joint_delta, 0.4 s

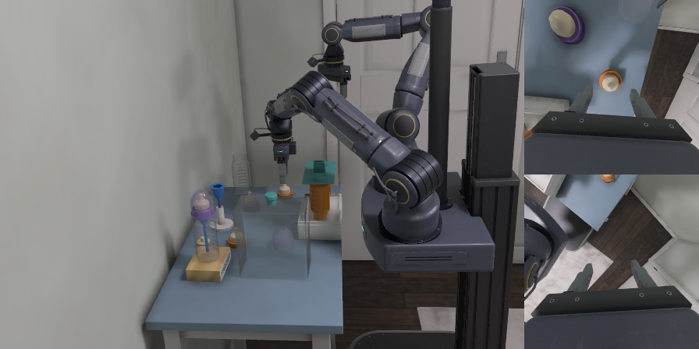R joints -17 -23 -25 111 -29 87 -51, 278 -380 1080, 0 0 -100, 71 -71 0, 70. L joints -42 70 16 62 -31 68 67, 445 -225 874, -1 0 -100, 1 -100 0, 68. Torso joints 487. Base. Camera 249 1444 1571, 15 -91 -38, -99 -13 -7

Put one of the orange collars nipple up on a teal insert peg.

R500500501499500501500500 L509530492517483455511500 B500500500
